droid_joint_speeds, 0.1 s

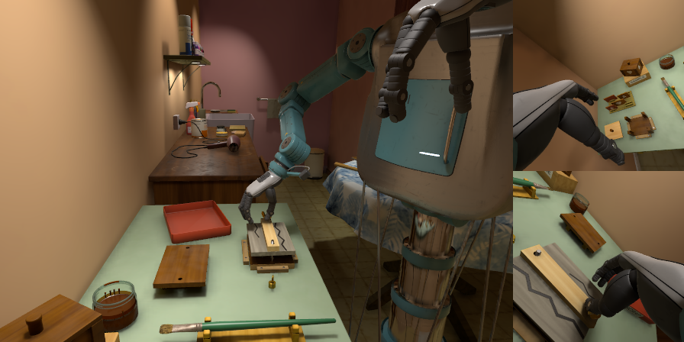R joints 22 63 -70 120 1 -64 92, 343 -298 887, 0 0 -100, 97 -25 0, 33, tips 14 24 124, 24 73 125, 7 72 125. L joints 68 51 -39 124 60 -106 53, 445 247 1254, 0 0 -100, -100 0 0, 96, tips 15 12 123, 21 -106 124, 4 -106 125. Torso joints 452. Base. Camera 766 469 1279, -46 -85 -28, -88 47 1

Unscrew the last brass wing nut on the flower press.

[-0.20, 0.20, 0.04, 0.11, -0.11, -0.04, 0.34, 0.63, 0.021, 0.000, 0.007, 0.000, 0.000, 0.000, 0.000, 0.000, 0.000, 0.00, 0.00, 0.00, -0.01, 0.00, 0.00, -0.01, 0.00, 0.000, 0.000, 0.000, 0.000, 0.000, 0.000, 0.000, 0.000, 0.000, 0.000, 0.000, 0.000, 0.00]
